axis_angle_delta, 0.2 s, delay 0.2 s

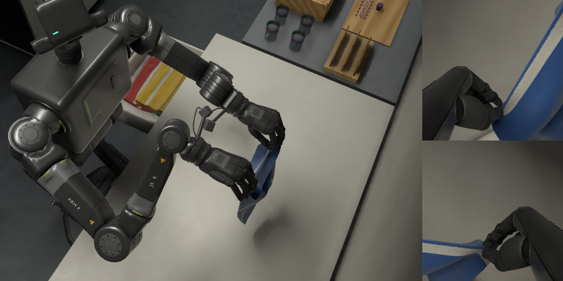R 547 -72 1241, 56 1 -83, 83 1 56, 0, tips 17 37 124, 22 50 125, 8 50 127, -12 47 121, -27 49 109. L 545 107 1160, 49 0 -87, -87 -1 -49, 0, tips 17 -37 125, 22 -53 126, 1 -50 127, -13 -47 122, -27 -49 109. Base. Camera 647 -560 2287, -20 46 -87, 89 46 4

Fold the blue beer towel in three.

right position: 2.3 1.3 0.0; rotation: -0.21 0.98 0.02 0.2; thumb: 0.3 3.6 -1.8; index: -0.3 -1.9 -0.9; middle: -0.3 -1.3 -0.7; ring: 0.0 0.0 0.0; little: 0.0 0.1 0.0
left position: 2.4 -0.6 -3.6; rotation: -0.08 1.00 -0.01 1.7; gripper: 0.0; thumb: 0.3 -3.6 -1.9; index: -0.3 2.3 -1.1; middle: 0.4 1.2 -0.7; ring: 0.0 0.0 0.0; little: 0.0 0.0 0.0
base: 0.0 0.0 0.0
